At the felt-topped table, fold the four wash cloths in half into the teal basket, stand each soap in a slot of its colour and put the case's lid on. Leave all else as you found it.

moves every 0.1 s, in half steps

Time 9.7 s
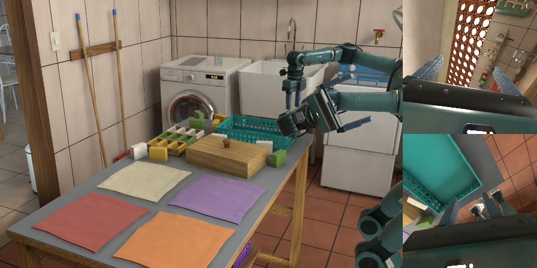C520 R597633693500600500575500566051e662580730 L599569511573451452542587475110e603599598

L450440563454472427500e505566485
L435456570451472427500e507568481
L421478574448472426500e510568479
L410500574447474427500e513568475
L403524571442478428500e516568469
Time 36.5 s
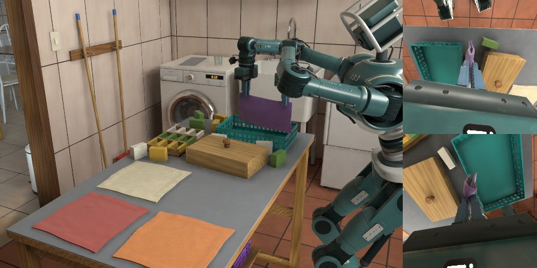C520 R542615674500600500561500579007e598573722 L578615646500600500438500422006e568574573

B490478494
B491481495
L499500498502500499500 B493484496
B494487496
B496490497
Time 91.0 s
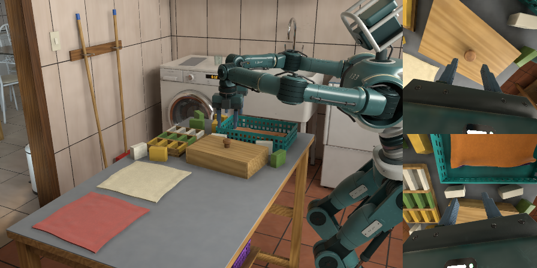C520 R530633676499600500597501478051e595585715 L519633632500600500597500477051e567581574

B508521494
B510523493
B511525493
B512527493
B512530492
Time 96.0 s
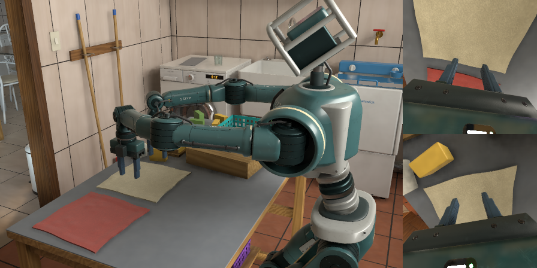C520 R454657615500600500589500454051e527596629 L433657575500600500589500454051e473593512

R498550501 L498550501
R498546501 L500546500
R500542500 L500542500
R500534500 L500532500
R500522500 L500524500
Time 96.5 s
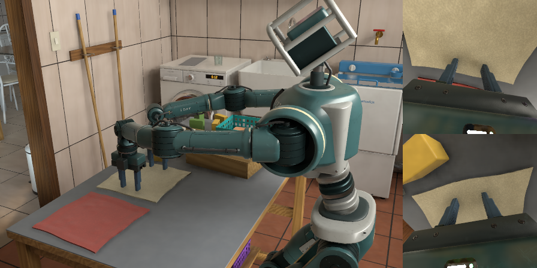C520 R453668616500600500589500454051e527603627 L433668575500600500589500454051e473599513

R500510500 L500512500
hold
R500500500 L500500500500500500497
L500500500499500498509
hold
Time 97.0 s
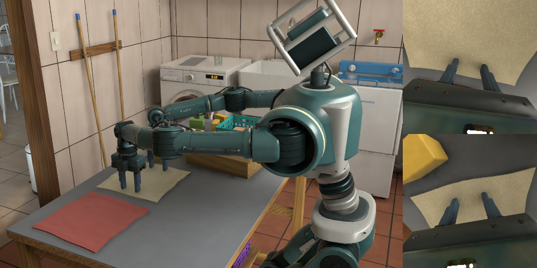C520 R454669615500600500589500454051e527603627 L433669575500600500589500454050e473600514

L502500499500500500500
hold
hold
hold
R500502500
R500504500 L500502500
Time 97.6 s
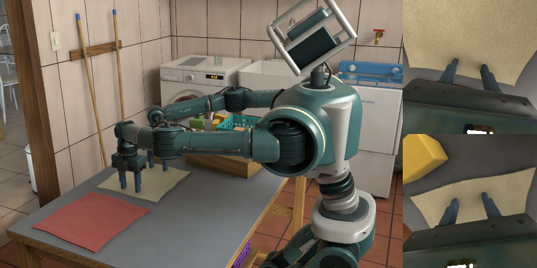C520 R454669615500600500589500454051e527603627 L433669575500600500589500454050e473600514

R500506500 L500504500
R500506500 L500504500
R500506500500500500497 L500504500
R500508500500500500509
L500506500
hold
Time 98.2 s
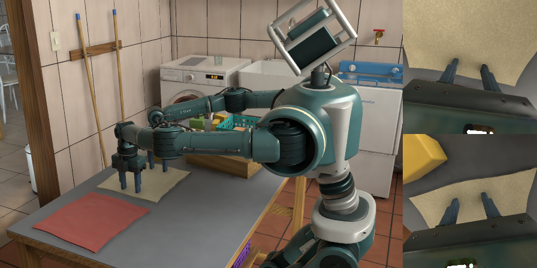C520 R454670615500600500589500454049e527604627 L433669575500600500589500454050e473600514

hold
R500508500
R500508500500500500493 L500506500500500500492
hold
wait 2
R500508500500500500492 L500506500499500498492
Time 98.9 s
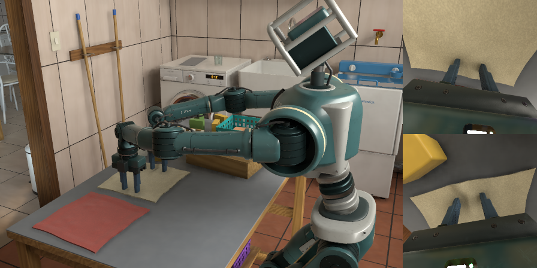C520 R454670615500600500589500454043e527604627 L433669575500600500589500454043e473600514

hold
hold
R498506501
R498506501500500500492 L500508500500500500493
R498508501
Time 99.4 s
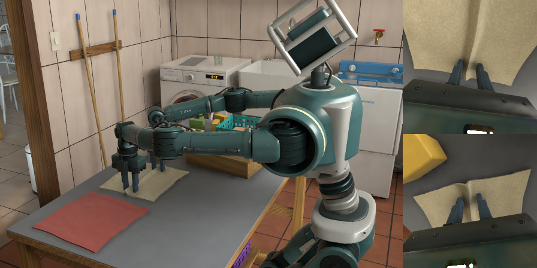C520 R454670615500600500589500454029e527604627 L433669575500600500589500454029e473600514

L499506498
hold
R500508500500500500492 L500506500500500500492
hold
hold
hold
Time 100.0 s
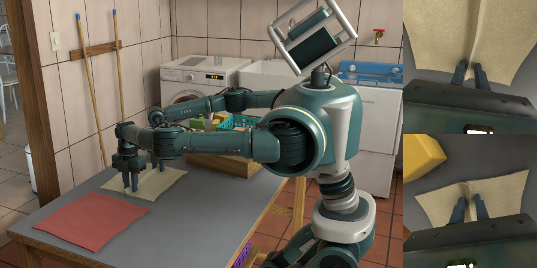C520 R454670615500600500589501454022e527604627 L433669575499600500589501454022e473600514

R498506501499502498492 L499508498499500498492
hold
R500508500500500500500 L500506500
hold
R500508500500500500492 L500506500500500500492
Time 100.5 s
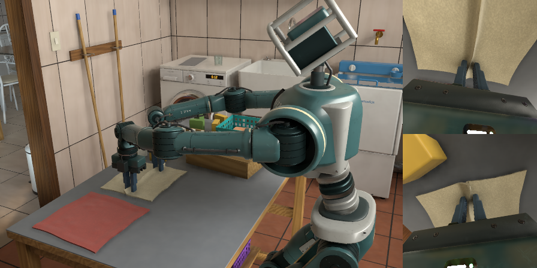C520 R454670615500600500589500454012e527604627 L433669575500600500589500454011e473600514

R500508500500500500492 L500506500500500500493
hold
L500508500
hold
L500506500
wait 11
L500508500
hold
hold
hold
L500506500
R501510502
hold
R501508502
hold
L500508500
hold
hold
L500506500
hold
hold
hold
hold
L500508500
hold
hold
L500506500
hold
hold
hold
hold
hold
hold
L500508500
hold
hold
L500506500
hold
hold
hold
hold
hold
hold
R500502500 L500500500
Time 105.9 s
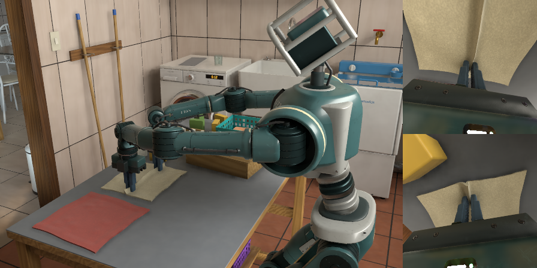C520 R453670615499600500589501454007e527604627 L433669575500600500589500454007e473600514

R501492502 L500490500
R503478501 L500478500
R502466499 L501466497500500500495
R500460500 L501460497
R500458500501500497500 L500458500
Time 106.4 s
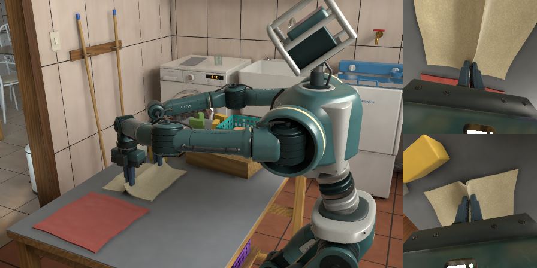C520 R454663615500600500589500454006e527601629 L433663575500600500589500454005e473597513

R501456502 L500458500
R502456499 L500456500
R503456501 L502456499
R503456501 L502456499
R502456499 L502458499
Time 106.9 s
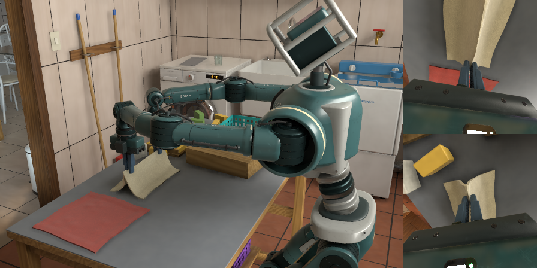C520 R454651615501600500589500454006e527594630 L433651575500600500589500454005e473591511

R502458499 L501458497
R503458498 L503460498
R506458498 L506460498500502500500
R510462496 L510462496
R511468495 L511464495
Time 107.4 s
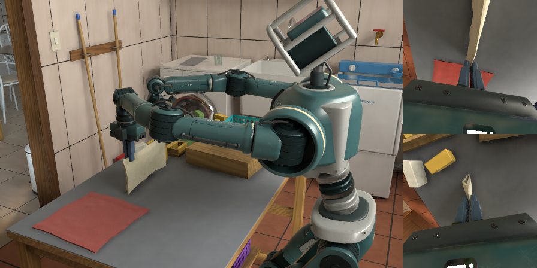C520 R455640615501600501589500454006e528588631 L435639575500600500588500453005e473585510

R510474496 L510474496
R508482497 L505482497
R504492500 L503492498
hold
R500500500
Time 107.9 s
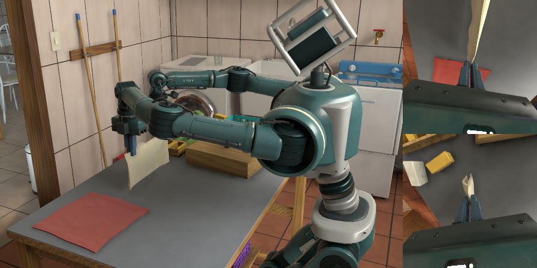C520 R457635614501600500589500454006e529586632 L436635574500600500588500453005e473583509

hold
hold
hold
hold
hold
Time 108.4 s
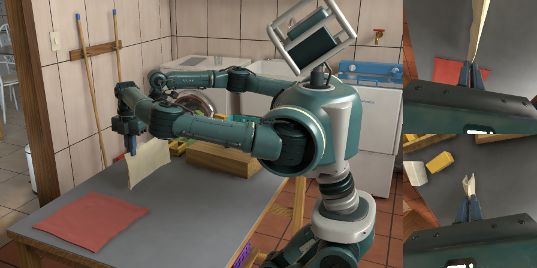C520 R457635614501600500589500454006e529586632 L436635574500600500588500453005e473583509

hold
hold
hold
hold
hold
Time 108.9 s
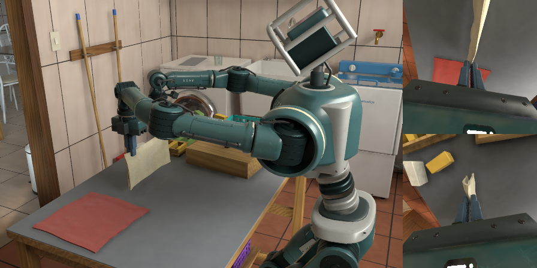C520 R457635614501600500589500454006e529586632 L436635574500600500588500453005e473583509

hold
hold
hold
hold
hold
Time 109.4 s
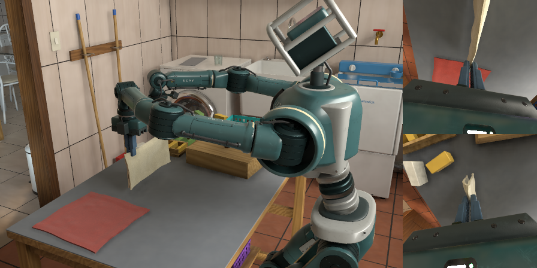C520 R457635614501600500589500454006e529586632 L436635574500600500588500453005e473583509

hold
hold
hold
hold
hold
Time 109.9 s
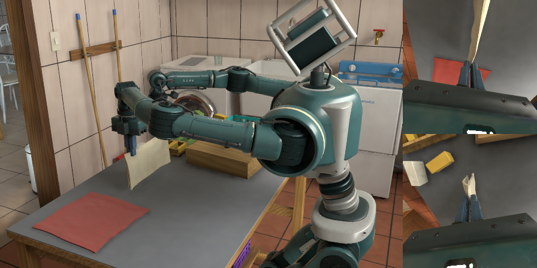C520 R457635614501600500589500454006e529586632 L436635574500600500588500453005e473583509

R502490503500496500500 L506492501500496500500
R503482508500492500500 L513484501500492500500
R503472512498488501500 L521474503500486500500
R503468517498486501500 L526468507500482500500
R504468521500480500500 L535466511500478500500
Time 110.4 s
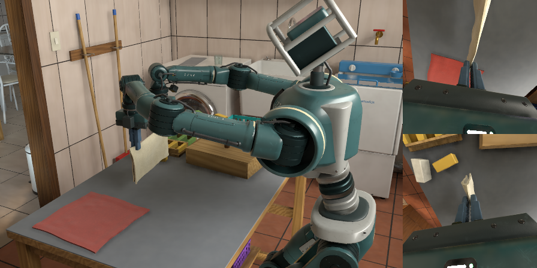C520 R458630616500600500592500461006e530584634 L440630575500600500593500462005e473580507

R505468523500476500500 L542468511500476500500
R505470523500474500500 L545470512500474500500
R505474523500472500500 L545474514500474500500
R505478523500472500500 L546478516500474500500
R504480521500474500500 L546480516501474497500
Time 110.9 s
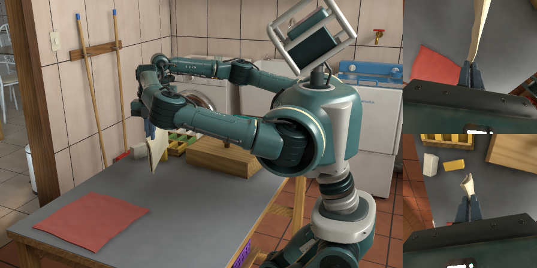C520 R459622623500600500599500486006e532580636 L453622578499600500599501485005e474575507

R505482518500474500500 L546480516501472497500
R505482518500474500500 L547482518500472500500
R505484518500474500500 L548486519500474500500
R505486518500474500500 L546486520500474500500e509478514
R503488517502472499500 L544488522500472500500
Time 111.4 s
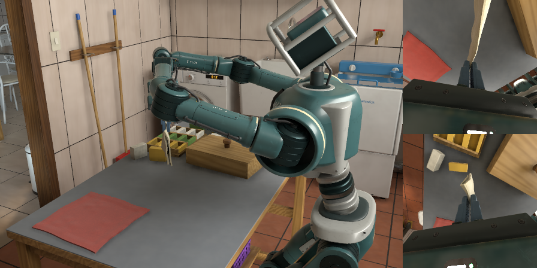C520 R460617628500600500599500513006e533578637 L467617584500600500599500514005e476571509

R505488516502472499500 L546490523500472500500
R506492513500474500500 L546490523499472498500
R505492511500474500500 L546492523499472498500
R505492511500472500500 L547492525500474500500
R505492511500474500500 L545492526500474500500
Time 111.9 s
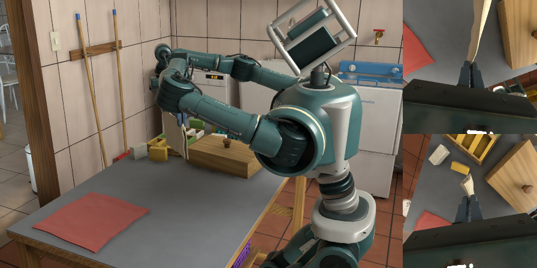C520 R462615632500600500592500539006e534577638 L479615590500600500592500538005e479567515

R506494510500474500500 L543494527500472500500
R508496509500474500500 L544496529500472500500
R507496507500474500500 L543496530500474500500
R507496507500472500500 L543496530500474500500
R509498506500472500500 L541498531502472499500
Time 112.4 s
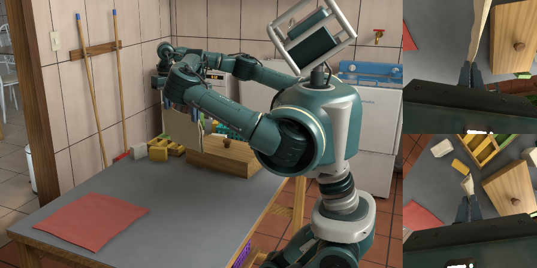C520 R464614634500600500579500561006e536576641 L491614598499600500580500561004e483564523

R509498506500474500500 L541500531502472499500
R509500504500476500500 L538500530500476500500
R508500502500478500500 L532498527500478500500
R507500503500484500500 L526498522500482500500
R506500501500488500500 L517500515500488500500
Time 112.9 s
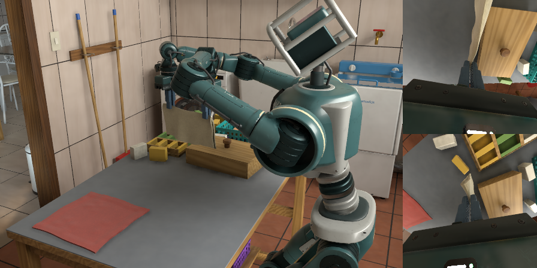C520 R466614635500600500566500575006e538577644 L500614605499600500566500576004e488562531

L510502508500494500500
hold
hold
hold
hold
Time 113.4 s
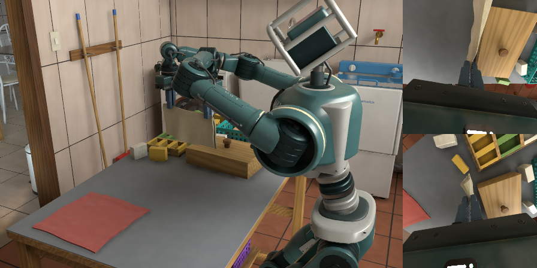C520 R466614635500600500565500576006e539577644 L501614606499600500564500577004e488562532

hold
hold
hold
B499498501
B498495502
B497492502
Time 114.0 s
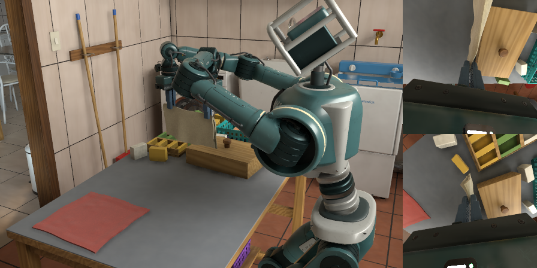C520 R467614635500600500565500576006e539577645 L501614606499600500564500577004e489562532

B495489503
B494486504
B493483505
B492481506
B491479506
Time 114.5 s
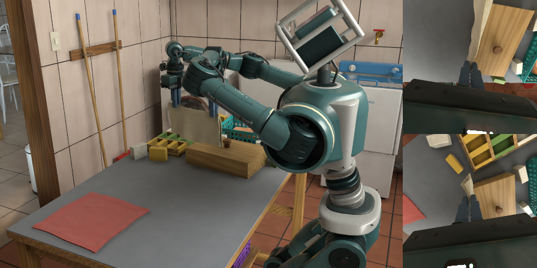C520 R472614639500600500563500577006e544577650 L507614611499600500563500578004e496562536

B490477507
B489474508
B488472509
B487470509
B487468509
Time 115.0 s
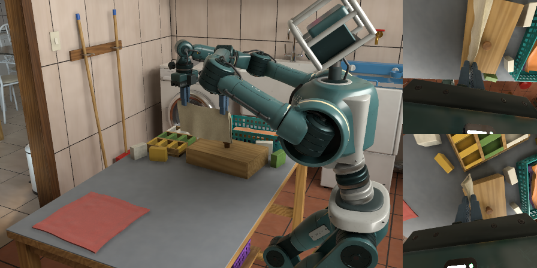C520 R481614646500600500561500579006e553577659 L517614619499600500561500580004e508562544

B486466510
B485465510
B485464511
B484463511
B484462512
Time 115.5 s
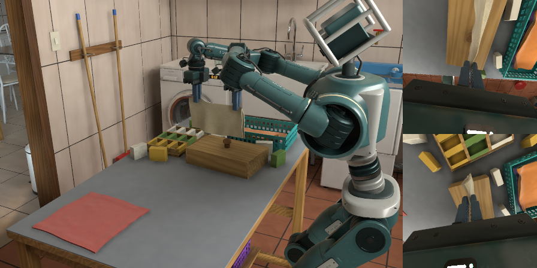C520 R493614656500600500558500582006e564577672 L529614630499600500557500582004e524562555

B484462512
B484461512
B483460511
B483460511
B483461512
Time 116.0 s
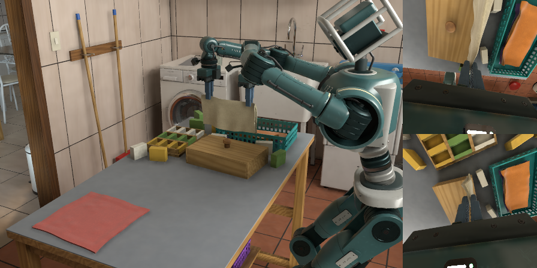C520 R504614666500600500554500584006e575577687 L542614642499600500554500584004e541562568

B484461512
B484462512
B484462511
B485463511
B485465511
